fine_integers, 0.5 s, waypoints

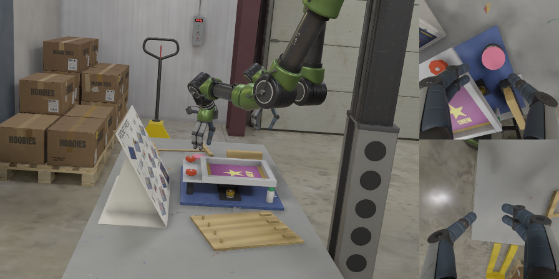R 216 -513 141, 0 0 -100, 91 42 0, 45, tips 0 -32 145, 12 30 147, -12 31 147. L 434 -179 122, 3 1 -100, -34 -94 -2, 68, tips 0 43 145, 12 -42 146, -12 -42 147. Base. Camera 225 1589 587, 10 -96 -24, -99 -13 8
21561,-51312,14096,16957,26426,-14,4480,0,-3151,14544,1152,3027,14650,-1151,3051,14686,43370,-17921,12223,-30803,5416,-416,6771,0,4282,14506,1151,-4180,14644,-1152,-4219,14661,0,0,0

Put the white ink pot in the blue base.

21554,-51302,14110,16950,26417,-36,4506,0,-3181,14519,1151,3037,14644,-1151,3088,14674,40884,-14990,17402,-30771,5406,-357,6836,0,4274,14498,1151,-4172,14647,-1152,-4211,14664,11,23,2
